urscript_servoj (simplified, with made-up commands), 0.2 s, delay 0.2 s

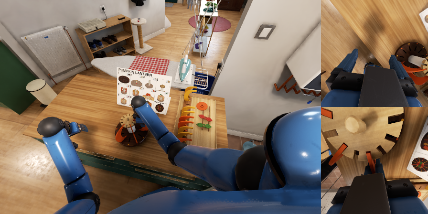R joints -20 24 79 0 -103 -48, 549 -44 980, 0 -1 -100, 93 -37 0, 10. L joints 12 11 115 0 -104 0, 536 313 1089, 37 8 -93, 21 -98 0, 94. Torso joints 823. Base. Camera 101 -22 1740, 58 -18 -80, -30 -95 0
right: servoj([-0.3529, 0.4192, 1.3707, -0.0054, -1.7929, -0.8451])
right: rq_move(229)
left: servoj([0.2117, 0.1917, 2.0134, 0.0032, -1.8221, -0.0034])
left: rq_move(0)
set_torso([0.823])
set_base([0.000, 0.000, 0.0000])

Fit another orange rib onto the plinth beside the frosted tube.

right: servoj([-0.3523, 0.4168, 1.3467, -0.0046, -1.7647, -0.8453])
right: rq_move(196)
left: servoj([0.2117, 0.1927, 2.0115, 0.0033, -1.8216, -0.0034])
